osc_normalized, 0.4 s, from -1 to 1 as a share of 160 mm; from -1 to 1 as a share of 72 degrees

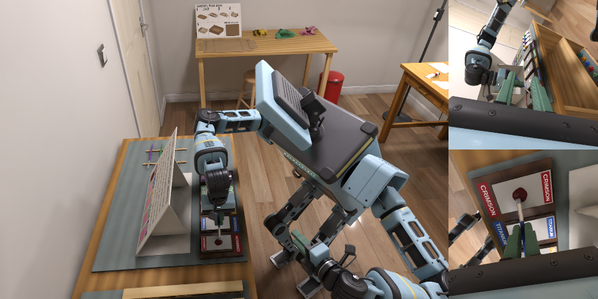R 538 -19 92, 0 0 -100, 87 -49 0, 8. L 416 231 192, -13 -97 -21, -12 22 -97, 28. Base. Camera 887 565 972, -42 -65 -63, -83 55 -1

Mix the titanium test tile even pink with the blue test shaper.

[-0.006, -0.080, 0.117, -0.022, 0.017, 0.000, 0.91, 0.000, 0.000, 0.000, 0.000, 0.000, 0.000, 0.49, 0.000, 0.000, 0.000]
